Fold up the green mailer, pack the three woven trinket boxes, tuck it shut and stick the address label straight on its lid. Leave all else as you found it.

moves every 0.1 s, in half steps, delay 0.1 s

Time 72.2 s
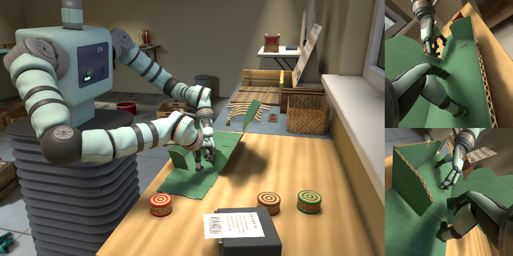C520 R510610465519598501556489582022t514515591i513563592m505536563e429565406 L510614501501600497474503597081t513507603i518415605m503414605e476577591

R550516518491474486500
R530508507495484491500 Lm500501501
R501498497501498497500
R470484486508516506500 Lt502496501
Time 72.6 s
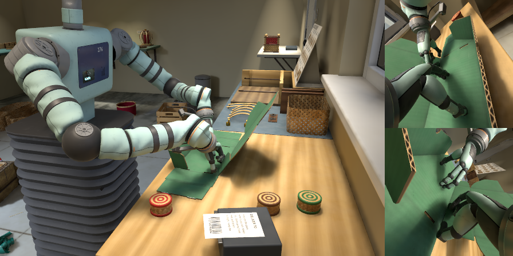C520 R519614469529596499538490592022t513515591i514563592m505536563e436566413 L510614501501600497474503597080t514507603i518415605m503413605e476577591

R450474476512526513500
R449474466517528514500
R450476455519526509500 Lm499502502
R446480444520518502500
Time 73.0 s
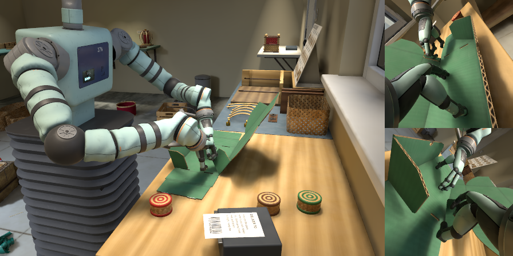C520 R510609464523597503553485584022t514515591i514564592m505536563e428564405 L510614501501600497474503597081t513507603i518415605m503414605e476577591

R442486435516508497500e415494456
R440492431507498489500
R445494427500488485500 Lm500502501
R458494421493482485500
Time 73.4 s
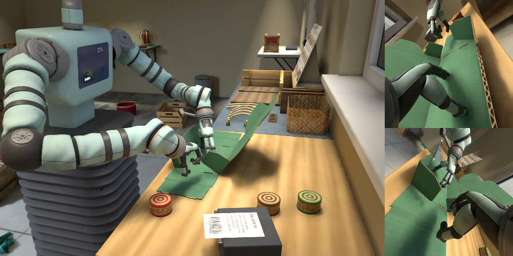C520 R497606451526596512558475577022t514515591i514564592m505536563e409562395 L510614501501600497474503597081t513507603i518415605m503414605e476577591

R471504427489482487500
R486530456493490492500
R497546484497496497500
R499530498 Lm500502501
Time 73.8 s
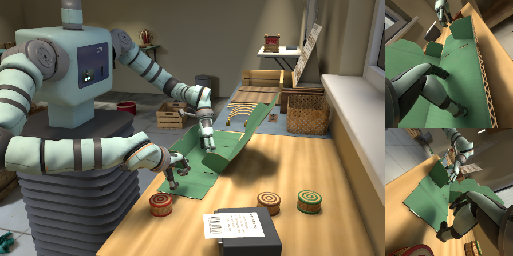C520 R491608436534593510547474584022t514515591i514564592m505536563e399560392 L510614501501600497474503597081t513507603i518415605m503414605e476577591

R500508500
hold
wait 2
Lm500503502
hold
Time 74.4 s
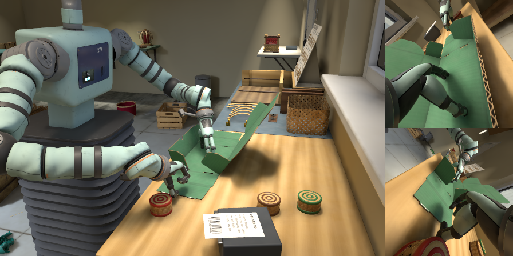C520 R491612436535593510546474585022t514515591i514564592m505536563e398563393 L510614501501600498474503597081t513508603i518415605m503414605e476577591

hold
R507508502t500498500i500502500 L502518512503512501500
R511518503t499495500i499505500 L507518521503524501500
R514520504 L510520526503526501500t499497500e502494508
R514518506 L510520531503526501500m502506501e498498507
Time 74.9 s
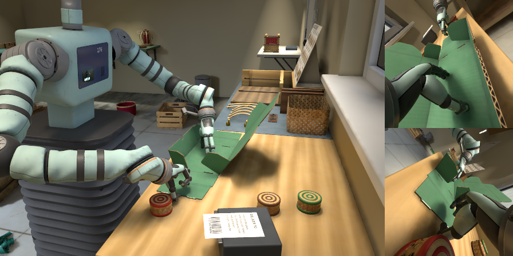C520 R492615436534593510546474585027t513512591i513567592m505536563e399564394 L510614502501600498485502599078t521503603i518415605m502411606e477575592

R512510511 L508520525500518500500m502508501e498500507
R510508518 Lt493502500m502511501e495504504
R510508520 Lt491502500m501510501
R510506518t502499500 L505520509t491502500
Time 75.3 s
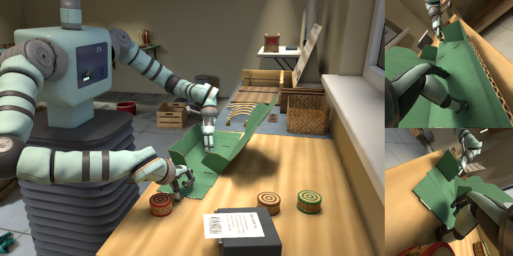C520 R494616438534593509546475585030t511510590i513569592m505536563e402566396 L511614505500600498494502600075t519500603i518415605m504412605e478574593

R506506513 Lm500510501
Lt492501500
Rt503500500 Lm500510501
Rt504500500 Lt492501500m500510501
hold
R502504506 Lt491501500
R501500504t504500500
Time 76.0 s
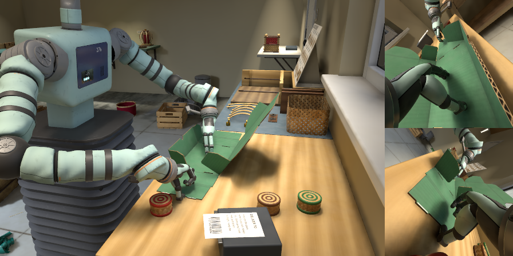C520 R495616439534593509546475585030t511510591i513569592m505536563e403566396 L511614505500600498494502600074t517501603i518415605m504414605e478574593

R501496504t505500500 Lt490501500
R501492504 Lm499509501
R501488504505502496500 Lm499508501
R501486504511502494500 Lt492499499
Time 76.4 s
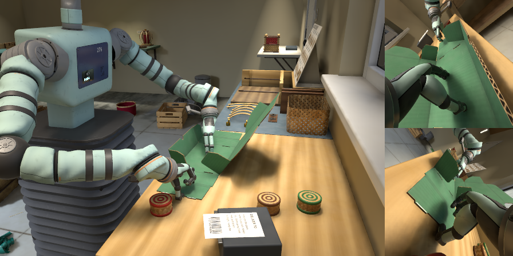C520 R495615439534593509546475585030t515510591i513569592m505536563e403566396 L511614505500600498494502600075t514502604i518415605m504415605e478574593

R501484504515500493500
R501480504514500491500t499501500 Lt494499499
R502478506514500491500
R502480508517500493500t498501500 Lm499507502
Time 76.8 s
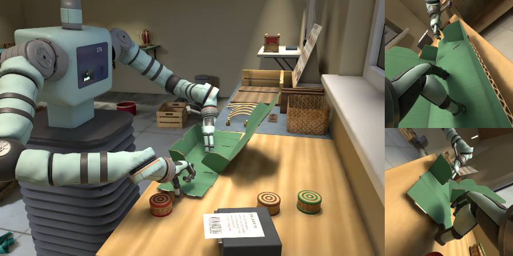C520 R495612439539590518545464582031t516509591i513569592m505536563e400568397 L511614505500600498494502600075t512503603i518415605m504415605e478574593

R506476511514498498500 Lt495499500
R508470518508496506500t498502499
R512470524506494513500 Lm500506502
R513472527507490517500t499503499 Lt497498500
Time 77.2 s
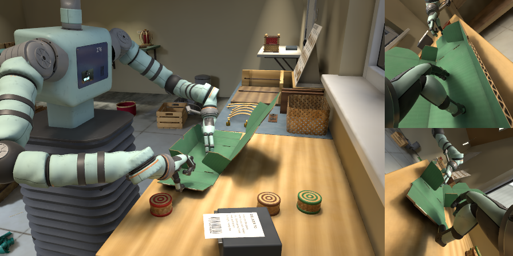C520 R495607441540588527543456579031t513509591i513569592m505536563e400568397 L511614505501600497494503600076t511504603i518415605m502416605e477574593

R515476533505490522500 Lm501504501
R517482534502490525500
R512490525499494517500 Lt498498500
R507498515500498506500t501502500 Lm501503501
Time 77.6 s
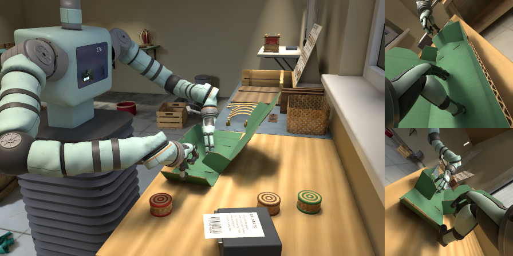C520 R497601446524592532544461581030t512510591i513569592m505536563e409563396 L511614505501600498494503600075t511503603i518415605m502416605e477574593

hold
Lt498499500
Rt501500500 Lm501503501
Lt499499500
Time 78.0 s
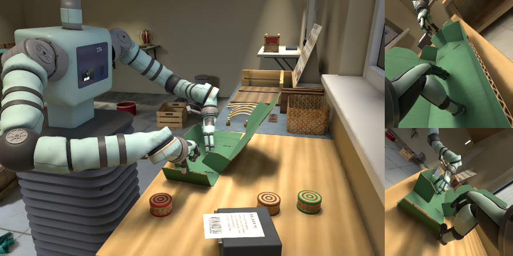C520 R497600448521593531545462581028t512512590i513569592m505536563e411562396 L511614505501600498494502600075t512503603i518415605m503416605e478574593

Rt501499500 Lm501502502
R503504516501498502500t501504500i501495500
R505506536498498507500t501503500i501496499m500500499 Lt499499500
R505508555499498509500t502510499i502491498m500500498 Lm501501501
R503512562503498503500t504515497i502486495m500500497 Lt500499500
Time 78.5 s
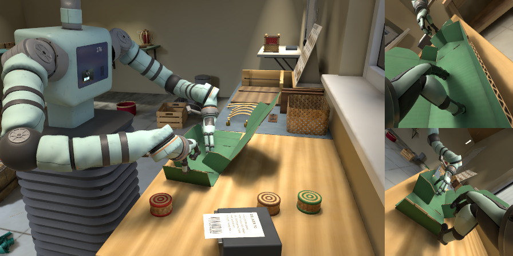C520 R498600450519593531545464582025t511514590i513565592m505536562e413561396 L511614505501600497494503600075t512503603i518415605m503416606e477574593

R502520560510498497500t505512498m500500497
R508520552516500491500t502493502i499505502m500500502 Lm501501501
R509524543520502490500t501488503m500500502
R509536535522502489500t500486503m500500503
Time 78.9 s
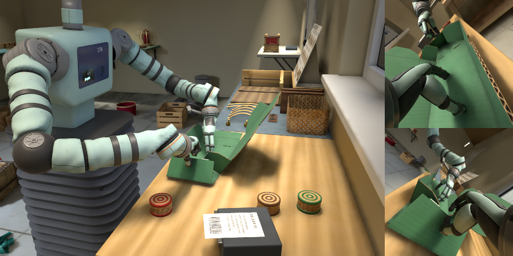C520 R499603463520591537543458580008t513525588i515555588m505536560e416567401 L512614506501600498494502600075t513503603i518415605m504415605e478574593

R508538527518500490500t501491502m500500501 Lm500500501
R504522513508500493500t501494501
Rt500496500
Rt500498500
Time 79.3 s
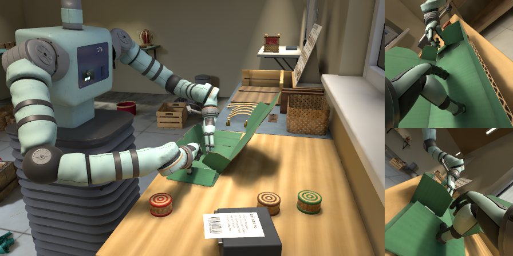C520 R501609468526584547540446574026t514512591i514564591m505536562e414577408 L512614506501600498494502600075t513502603i518415605m504415605e478574593

R498492494497500503500t501499500 Lm500500501
R493474479486500509500t501500500e508456464
R489466464477500514500t501501499e512434450
R485476459475498514500t501502499e509436455 Lt500500501
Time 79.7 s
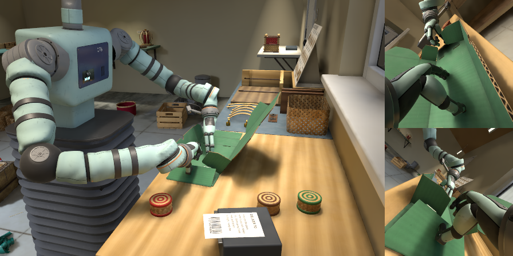C520 R500607466524587543542451576026t514511591i514564592m505536562e414573404 L512614506501600498494502600075t513502603i518415605m504415605e478574593

R483490459475496514500 Lt501500500
R482500464473494515500t501502499 Lm500499501
R482504470473494515500t500502500 L499520504
R480506471471494515500t499502500 Lm499498501
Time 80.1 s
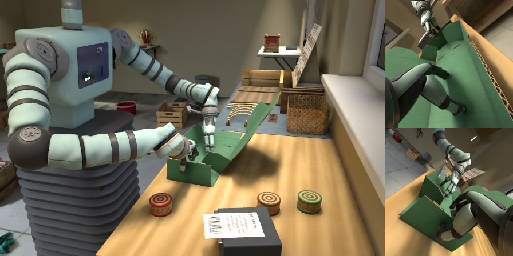C520 R495605456513596525544472585024t515513590i514564592m505536562e416560396 L512614506501600498494502600075t513503603i518415605m504415605e478574593

R483506474476496512500
R493502485487498506500t498501500
hold
hold
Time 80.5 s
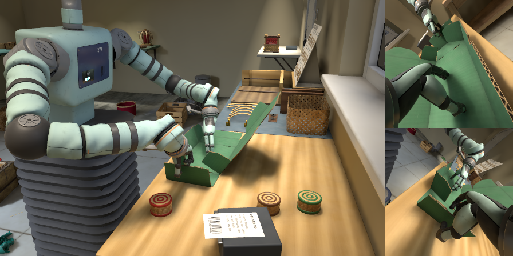C520 R492606451505599509543489590023t514515590i514564592m505536562e417554394 L512614506501600498494502600075t513503603i518415605m504415605e478574593

hold
Rt500502500i500497500
Rt501504500i501495500 Lt502500500m499498500
hold
Rt501504500i501495500 Lm499497500
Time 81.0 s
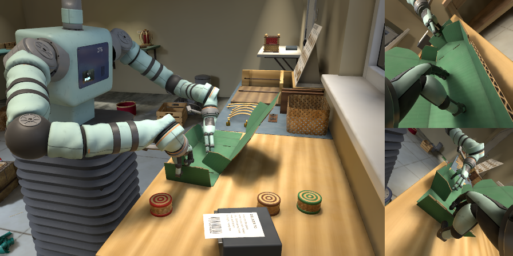C520 R492606451505599509543490590018t514518590i514560591m505536562e418554394 L512614506501600498495502600075t513503603i518415605m504415605e478574593

Ri500495500
Ri500495500 Lm499497501
Rt500502500i500495500 Lt503500500
Rt500503500i501495500
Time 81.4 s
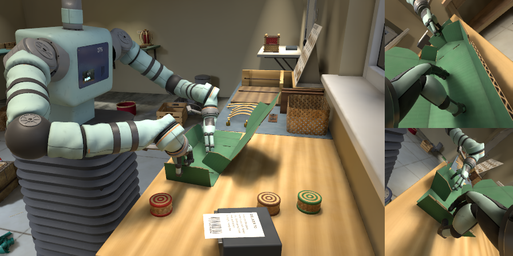C520 R492606451505599509543490590012t514521590i514555592m505536562e418554394 L512614506501600498495502600075t513503603i518415605m504415605e478574593

Rt500503500i500495500
Rt500504500i500495500
Rt500504500i500495500
Rt500504500i500495500 Lm499497501
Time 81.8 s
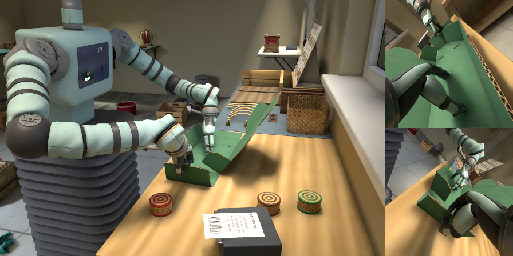C520 R492606451505599509543490590006t514525590i515549592m505536562e418554394 L512614506501600498495502600075t513503603i518415605m504415605e478574593

Rt500503500i501495500
Rt500503500i501495499
Rt500499500i500499500 Lt503500501
Rt501503499i501497498m500500499
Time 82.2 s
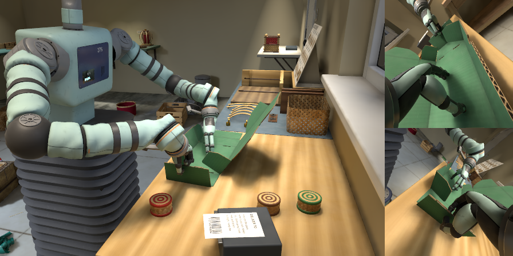C520 R492606451505599509543490590000t514528591i516543592m505536562e418554394 L512614506501600498495502600075t513503603i518415605m504415605e478574593

Rt501508496i501493495m500500497 Lm499496501
Rt502513493i503489492
R501496504499500503500t501513493i501490493m500500497
R504484511487500506500t502515492i501488492m500500497
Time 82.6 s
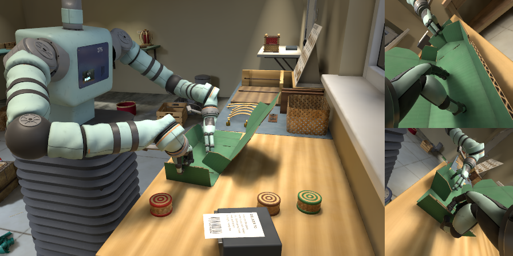C520 R492606451504599509543490590000t515529589i517541590m505537560e418554394 L512614506501600498495502600075t513502604i518415605m504415606e478574593

R506470519475500512500
R509468522467500517500m500500497 Lm499495500
R510472524467500517500
R510474526467500515500m500500498 Lt503501500
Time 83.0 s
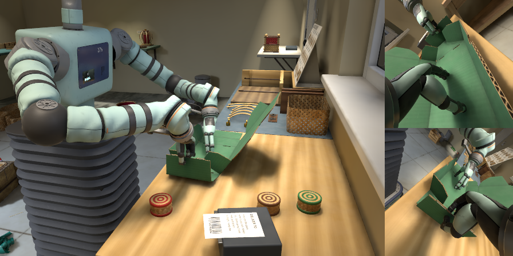C520 R493601454495599490543511590000t514529590i517541591m505538558e426548396 L512614506501600498495502600075t513502604i518415605m504415606e478574593

R510476526467500515500
R511476528469500516500i503488490m500500498
R512478530469500516500
R512482532467500515500 Lm498495500
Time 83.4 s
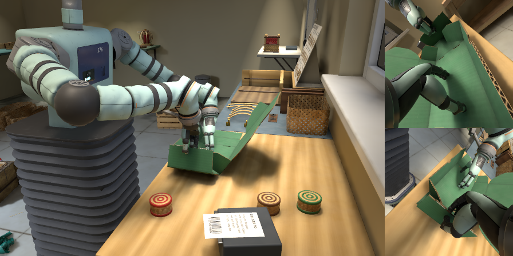C520 R495597459484593467540537584000t514530590i516541591m505538556e440540403 L512614506501600498495502600075t513502604i518415605m504415605e478574593

R513486534467500515500m500500498
R517486541473500513500
R519488546480500509500
R512492530489500504500
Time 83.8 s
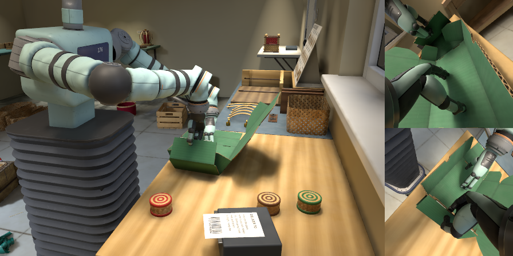C520 R498594467475581447535559573000t514530590i516541591m505538554e454533416 L512614506501600498495502600075t513502604i518415605m503414605e478574593

R504496511496500501500
hold
hold
Rt503515492m500500499
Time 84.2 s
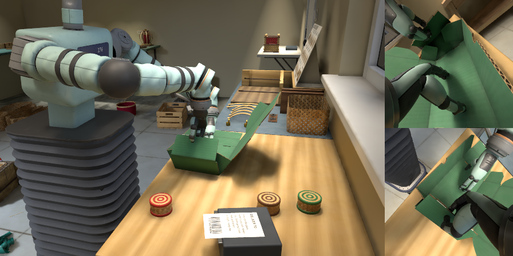C520 R499593469474579444534562571000t514530590i516541591m505538554e458531422 L512614506501600498495502600075t513502604i518415605m503414605e478574593

R500498500t502512496i501494498m500499501
Rt502500508i498507510m499498517
Rt500480515i498529515m498515542
Rt498463512i499539511m498544548 Lm499497500
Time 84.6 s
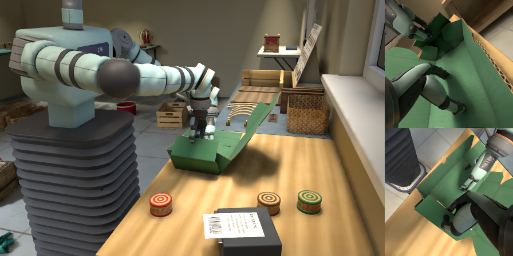C520 R498593469474579444534562571000t515530595i515545598m505535563e458531422 L512614506501600498495502600075t513502604i518415605m503414605e478574593

Rt498466505i501534503m499549534
Rt499478499i504522498m500536512
Rt500489498m500516501
Ri502506499m500509500
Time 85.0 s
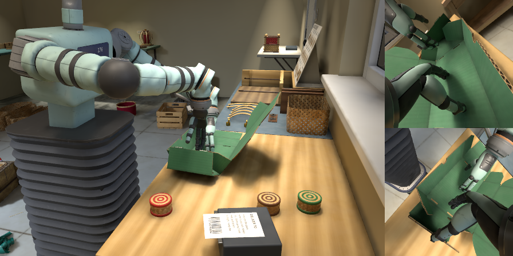C520 R499593469474579444534562571078t513494604i516586605m503583606e458531422 L512614506500600498495502600075t513502604i518415605m503414605e478574593

Rt500497499m500506499
R500496500504502499500t500502501i500497501m500500499
R501488504514506491500 Lm500498500
R502480508524510484500m500497500 L500508506
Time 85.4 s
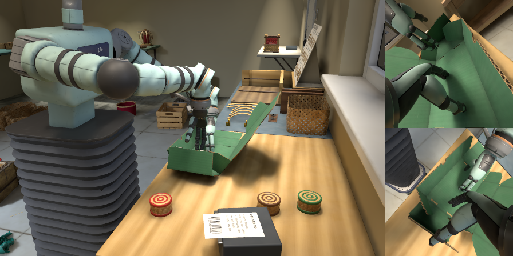C520 R499592469474581447536559572081t513491604i517586605m503588605e458531421 L512614506500600498495502600075t513502604i518415605m503414605e478574593

R502478506528510483500 L506470513500498500500
R500476506528510483500 L511428522500496500500m499500501
R499474509528510483500 L503406535498490501500t498503500m500502500
R497476509528510483500 L490414549497484499500t497504500
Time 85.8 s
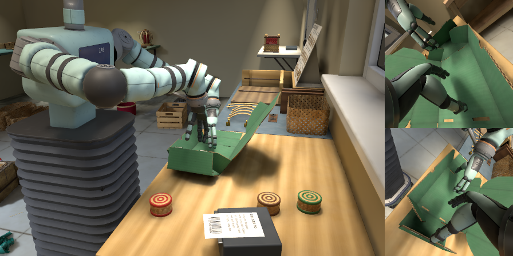C520 R500588471482593467548538579080t513493604i517585606m503586605e451533412 L514604509500600499492501600077t516503604i518415605m503412605e480570596

R497480509528512483500 L481434560493478498500m501502500
R500482513528512483500 L476456569489472497500m500501500
R503486516526512483500 L471478568486470496500e441506578
R507494523524514484500 L470496564484470495500
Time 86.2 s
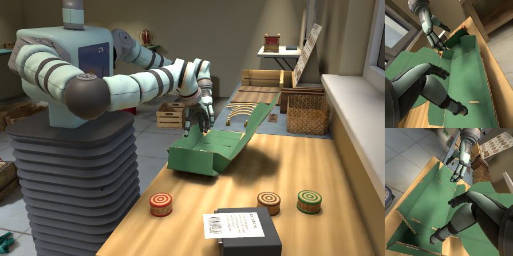C520 R500584475493599488559513580080t513493604i517585606m503585605e444537406 L509591523504600493474508596080t513507604i518415605m503414605e476563612

R511512536519518488500 L471506562482470495500
R514532544512518492500 L472512557482470495500
R511550536505512496500 L473522553483470493500
R508562525502508499500 L474526544487474492500
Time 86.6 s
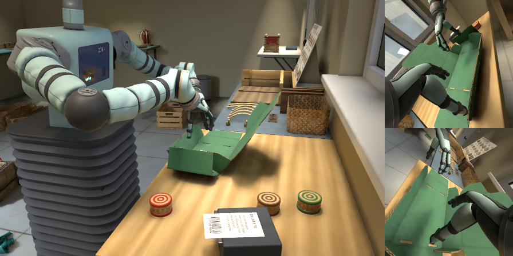C520 R504589483501600501568499573080t513493604i517585606m503585605e443544406 L504593536511597480453522585080t513507604i518415605m503414605e458567627

R504566511 L484516522494486495500
R499566503
R497568499 L499500498
R497560497499500498500
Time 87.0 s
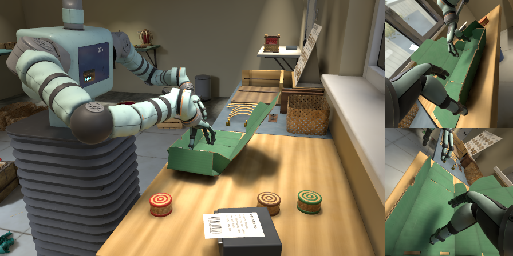C520 R505604486500600501570499571080t513493604i517585606m503585605e443554411 L501596540516596477446527580080t513507604i518415605m503414605e446571631

R497532499
hold
hold
hold
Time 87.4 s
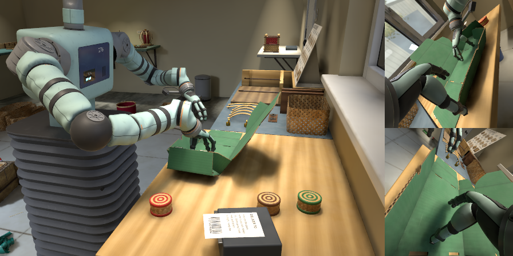C520 R505610486501600501570498571080t513493604i517585606m503585605e441559412 L501596540516596478446527580080t513507604i518415605m503414605e446571631

hold
hold
R495496497
L499498498
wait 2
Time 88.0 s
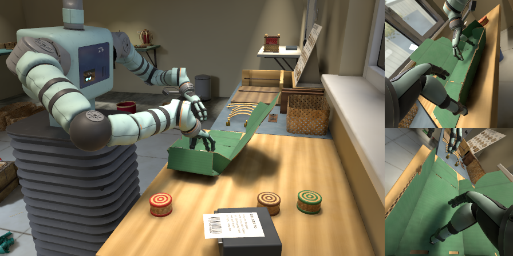C520 R504610485501600501570498571080t513493604i517585606m503585605e441558412 L501596540515596478446527580080t513507604i518415605m503414605e446571631

hold
Lm500502500
Lt499501500i498498500m500516497
Lt500503500i497497499m501537485
Lt500503500i496497499m502544465
Lt500503499i497498499m502531463
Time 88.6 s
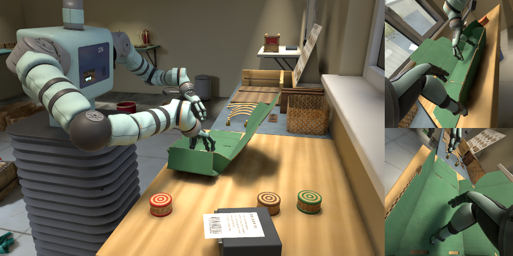C520 R504610485501600501570498571080t513493604i517585606m503585605e441558412 L502597540515596478446527580073t513508604i516413605m504432601e447571631

Lt500501500m501513473
Li499500500
Lm500501496
Lt500497501i500501500
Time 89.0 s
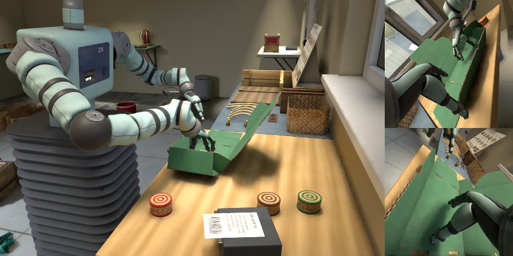C520 R504610485501600501570498571080t513493604i517585606m503585605e441558412 L502597540515596478446527580060t513510603i513412604m505463564e447571631

R498506501 Lt500492501i500507501
R498520501 Lt500490498i500511496
R499526503 Lt500488492i500514489
R499526503 Lt500489488i500512487
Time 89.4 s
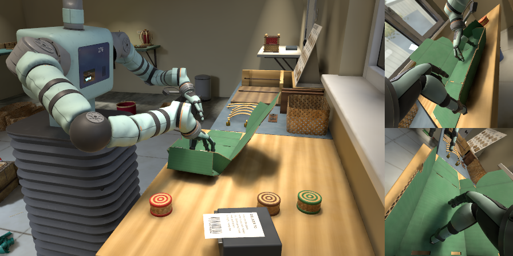C520 R504613485501600501570499571080t513493604i517585606m503585605e440560413 L502597540515596478446527580049t513503604i513419605m505464563e447571631

R498520501 Lt500490488i500510490
Lt501491494i500503497
R497518499t500502501m501502502 L505522496t500495499i500503499m500500499
Rt500503501 L511556494500498500500t499500499i500503500
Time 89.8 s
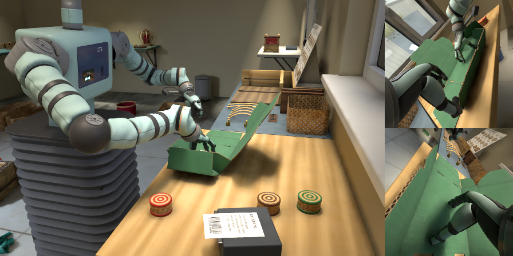C520 R504614486502600501570497571081t512491604i517585606m503584604e440561414 L501596540516596478446527580029t513490592i513433592m505464563e447571631

Rm501503502 L511574494t500497498i500501499e474540477
Rt500504501i501502499m501504502 L511574496t500494497i501505498m500500499
L524544490498504501500t500501499i500501500m500500501
Rt501504501i500501499m501504501 L545502482498510501500t500500499i500501500m500500501
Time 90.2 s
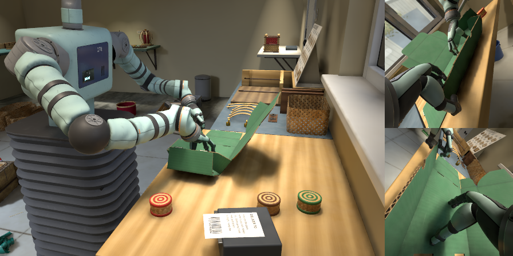C520 R504614486503600502570497571080t512491604i518585606m503584605e440561414 L503611539516596478446527579023t513485590i513436591m505463562e443578627

Rt501504501m502504501 L552486473500520500500t501495499i501506499m500500503
Rm502504501 L548490466502530499500t501488498i502511497m500499500
Rt502505502i500503499 L536488461500534500500t500490498i501509497m500500497
Ri500504499m502505501 L526488456500536500500t501504501i499494502m500500502
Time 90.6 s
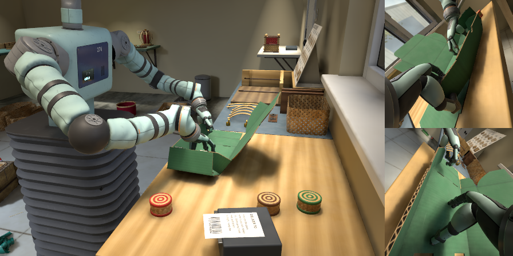C520 R505614486503600502570497571080t512491604i518583606m503584605e440561413 L513611533512596475458528586016t514482589i515442590m505464560e457573623

Rt501506502i500505498 L517488455499536503500t500508502
Rm502506501 L508490451498534507500t499506502m500501504
Ri500501500 L495492451499534509500t499504501m500500501
L486494454499536509500
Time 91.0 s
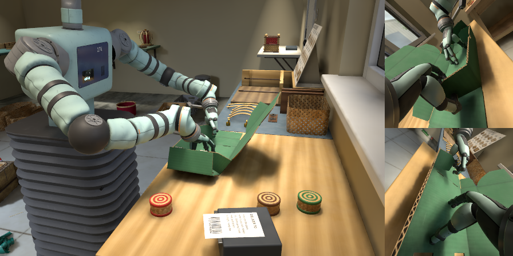C520 R505614486503600502571497571080t513492604i518585606m504585605e440561413 L516609523503596472482528594023t514486591i514437592m505464562e469569615

Rt500506502m501506501 L478496457499534509500t500499500
L470498459499534509500
Rm501507501 L464500465499534511500t502496499
L459504471501532510500t502495498
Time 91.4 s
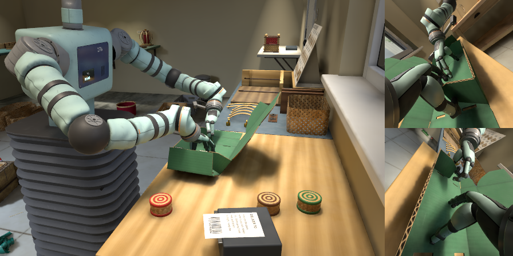C520 R505614486503600502571496571080t513493604i518586605m504585605e440561413 L511609513489596473506527596027t512489592i514437592m505462563e476569605

Rm501507500 L453508477501532510500t502496498
L447514485502530508500
Rm501507500 L462510491501520504500t502498499
hold
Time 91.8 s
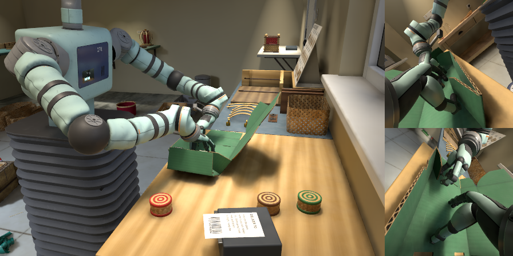C520 R504614486503600502571497571080t513493604i518586605m504585605e440561413 L500611508477595479528527592022t514485590i514436592m505463562e479570598

L516494505499492496500
L545484511497478490500
Rm501507500 L556484518496470487500t500500501
L550492524498468486500
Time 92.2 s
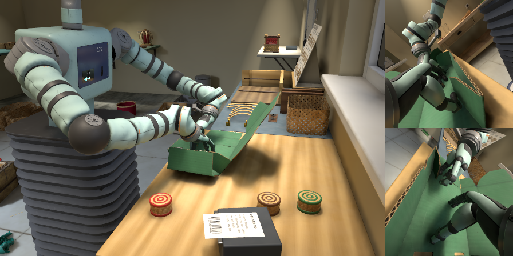C520 R504614486503600502571497571080t513493604i518586605m504585605e440561413 L503610509481595477525528593021t515484589i514436592m505463562e479570599

L542498527498468486500t499501501
Rm501508500 L541500529498468486500
L537500539499466492500t499501500
L533500550501466497500
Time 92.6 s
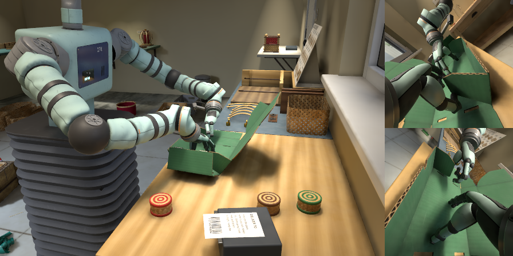C520 R504614486503600502571497571080t513493604i518586605m504585605e440561413 L514609514497596473504528596022t514484590i514436592m505463562e475570606

L530494562503470503500
L528482569506476511500
Rt500506502 L527474571507480517500
Rm500507500 L525470572507482517500
